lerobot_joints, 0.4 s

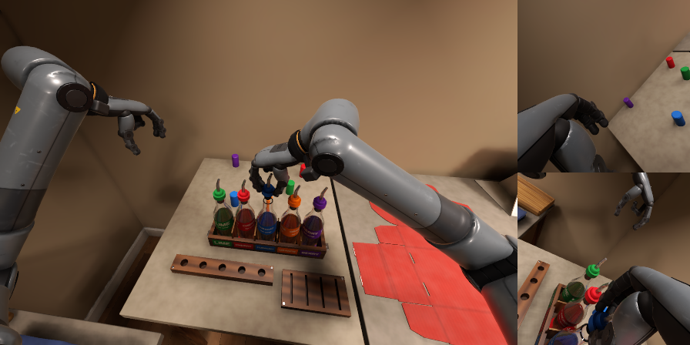R joints 53 41 -39 125 70 -79 11, 478 35 248, 2 4 -100, 36 93 5, 26, tips 16 23 124, 25 64 125, 6 66 125, -14 43 57. L joints 22 59 13 120 66 -95 15, 540 357 319, 6 -1 -100, -97 25 -7, 64, tips 16 -6 123, 27 -87 125, 6 -87 125, -13 -40 66. Torso joints 687. Base. Head 8 41. Camera 134 11 600, 75 10 -66, 13 -99 0
{"right_j1.pos": 52.6, "right_j2.pos": 40.9, "right_j3.pos": -38.6, "right_j4.pos": 124.9, "right_j5.pos": 70.3, "right_j6.pos": -78.9, "right_j7.pos": 10.6, "right_grip.pos": 27, "right_thumb_x.pos": 16.3, "right_thumb_y.pos": 22.9, "right_thumb_z.pos": 124.0, "right_index_x.pos": 25.0, "right_index_y.pos": 64.1, "right_index_z.pos": 125.2, "right_middle_x.pos": 5.6, "right_middle_y.pos": 66.1, "right_middle_z.pos": 125.1, "right_ring_x.pos": -13.6, "right_ring_y.pos": 42.9, "right_ring_z.pos": 56.6, "left_j1.pos": 21.7, "left_j2.pos": 59.1, "left_j3.pos": 13.1, "left_j4.pos": 120.5, "left_j5.pos": 65.9, "left_j6.pos": -94.7, "left_j7.pos": 14.8, "left_grip.pos": 67, "left_thumb_x.pos": 16.5, "left_thumb_y.pos": -6.4, "left_thumb_z.pos": 123.4, "left_index_x.pos": 27.2, "left_index_y.pos": -87.0, "left_index_z.pos": 124.7, "left_middle_x.pos": 5.6, "left_middle_y.pos": -87.2, "left_middle_z.pos": 125.0, "left_ring_x.pos": -13.1, "left_ring_y.pos": -40.5, "left_ring_z.pos": 66.2, "t1.pos": 687.3, "forward.pos": 0.0, "left.pos": 0.0, "turn_left.pos": 0.0, "pan.pos": 7.5, "tilt.pos": 41.2}

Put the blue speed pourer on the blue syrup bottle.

{"right_j1.pos": 52.5, "right_j2.pos": 40.5, "right_j3.pos": -40.4, "right_j4.pos": 123.8, "right_j5.pos": 69.8, "right_j6.pos": -79.2, "right_j7.pos": 10.3, "right_grip.pos": 11, "right_thumb_x.pos": 18.0, "right_thumb_y.pos": 34.9, "right_thumb_z.pos": 121.8, "right_index_x.pos": 25.0, "right_index_y.pos": 57.6, "right_index_z.pos": 123.5, "right_middle_x.pos": 5.6, "right_middle_y.pos": 60.7, "right_middle_z.pos": 123.0, "right_ring_x.pos": -13.4, "right_ring_y.pos": 42.1, "right_ring_z.pos": 56.4, "left_j1.pos": 21.7, "left_j2.pos": 59.1, "left_j3.pos": 13.1, "left_j4.pos": 120.6, "left_j5.pos": 65.9, "left_j6.pos": -94.7, "left_j7.pos": 14.9, "left_grip.pos": 67, "left_thumb_x.pos": 16.4, "left_thumb_y.pos": -6.8, "left_thumb_z.pos": 123.4, "left_index_x.pos": 27.0, "left_index_y.pos": -86.8, "left_index_z.pos": 124.7, "left_middle_x.pos": 5.6, "left_middle_y.pos": -87.4, "left_middle_z.pos": 125.0, "left_ring_x.pos": -13.3, "left_ring_y.pos": -40.7, "left_ring_z.pos": 66.2, "t1.pos": 687.3, "forward.pos": 0.0, "left.pos": 0.0, "turn_left.pos": 0.0, "pan.pos": 7.6, "tilt.pos": 41.2}
